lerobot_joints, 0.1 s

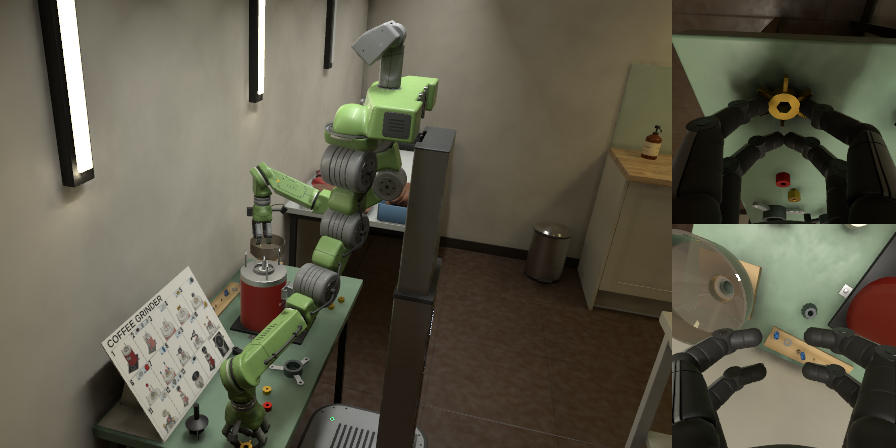R joints 0 -18 60 65 129 136 9, 473 -197 920, 0 0 -100, -50 86 0, 34, tips 19 -25 131, 18 25 131, -18 25 130, -18 -25 130. L joints 72 -1 32 46 149 108 -106, 210 533 739, 1 -21 -98, 100 2 0, 26, tips 19 21 147, 18 -22 146, -18 -7 142, -18 8 142. Torso joints 790. Base. Camera -216 1537 1811, 21 -89 -40, -96 -26 7
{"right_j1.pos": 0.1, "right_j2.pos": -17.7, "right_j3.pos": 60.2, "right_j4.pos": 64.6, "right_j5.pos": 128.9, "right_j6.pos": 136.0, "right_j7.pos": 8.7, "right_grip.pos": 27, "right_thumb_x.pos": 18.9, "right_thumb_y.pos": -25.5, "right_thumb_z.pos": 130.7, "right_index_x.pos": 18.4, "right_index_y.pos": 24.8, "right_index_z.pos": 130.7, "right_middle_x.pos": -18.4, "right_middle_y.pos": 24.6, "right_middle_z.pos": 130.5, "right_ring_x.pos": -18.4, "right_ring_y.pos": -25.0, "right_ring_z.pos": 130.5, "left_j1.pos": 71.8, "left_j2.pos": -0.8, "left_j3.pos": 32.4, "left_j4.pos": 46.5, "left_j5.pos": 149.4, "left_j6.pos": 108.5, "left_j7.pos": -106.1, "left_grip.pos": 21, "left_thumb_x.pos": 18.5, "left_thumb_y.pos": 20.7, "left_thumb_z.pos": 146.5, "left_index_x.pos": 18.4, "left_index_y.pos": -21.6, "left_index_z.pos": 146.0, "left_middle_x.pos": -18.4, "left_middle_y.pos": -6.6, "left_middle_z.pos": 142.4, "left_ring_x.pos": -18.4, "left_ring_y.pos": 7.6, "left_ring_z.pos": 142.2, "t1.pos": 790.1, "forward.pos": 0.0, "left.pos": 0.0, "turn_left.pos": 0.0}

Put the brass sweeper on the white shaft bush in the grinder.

{"right_j1.pos": 0.0, "right_j2.pos": -17.7, "right_j3.pos": 60.2, "right_j4.pos": 64.6, "right_j5.pos": 128.9, "right_j6.pos": 136.1, "right_j7.pos": 8.7, "right_grip.pos": 28, "right_thumb_x.pos": 18.9, "right_thumb_y.pos": -25.4, "right_thumb_z.pos": 130.7, "right_index_x.pos": 18.4, "right_index_y.pos": 25.4, "right_index_z.pos": 130.6, "right_middle_x.pos": -18.4, "right_middle_y.pos": 24.7, "right_middle_z.pos": 130.4, "right_ring_x.pos": -18.4, "right_ring_y.pos": -24.7, "right_ring_z.pos": 130.3, "left_j1.pos": 71.8, "left_j2.pos": -0.6, "left_j3.pos": 32.2, "left_j4.pos": 46.3, "left_j5.pos": 149.3, "left_j6.pos": 108.5, "left_j7.pos": -106.1, "left_grip.pos": 9, "left_thumb_x.pos": 18.5, "left_thumb_y.pos": 10.8, "left_thumb_z.pos": 143.5, "left_index_x.pos": 18.4, "left_index_y.pos": -7.6, "left_index_z.pos": 142.0, "left_middle_x.pos": -18.4, "left_middle_y.pos": -5.1, "left_middle_z.pos": 141.8, "left_ring_x.pos": -18.4, "left_ring_y.pos": 5.2, "left_ring_z.pos": 142.2, "t1.pos": 790.1, "forward.pos": 0.1, "left.pos": 0.0, "turn_left.pos": 0.0}
